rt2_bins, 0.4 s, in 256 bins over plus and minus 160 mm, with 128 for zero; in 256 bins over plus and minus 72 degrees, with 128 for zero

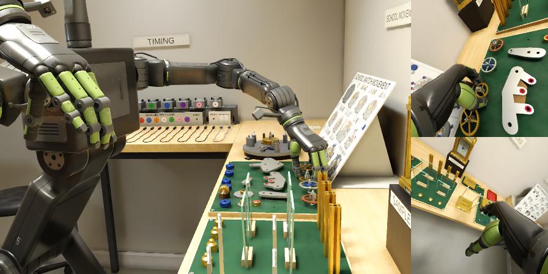R 350 -458 254, 0 0 -100, 100 0 0, 96, tips 15 -12 123, 21 106 124, 4 106 125, -13 107 122, -28 104 102. L 577 144 16, 2 -2 -100, -83 56 -2, 36, tips 15 -21 124, 24 -71 125, 6 -72 125, -10 -40 64, -21 -39 57. Base. Camera 683 -835 344, -36 91 -21, 93 35 -5

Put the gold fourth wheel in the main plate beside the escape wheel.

0 128 128 128 128 128 128 0 128 128 128 128 128 128 128 128 128 128 128 128 128 128 128 128 128 135 128 128 128 200 128 128 128 128 128 128 128 128 128 128 128 124 128 127 126 128 128 128
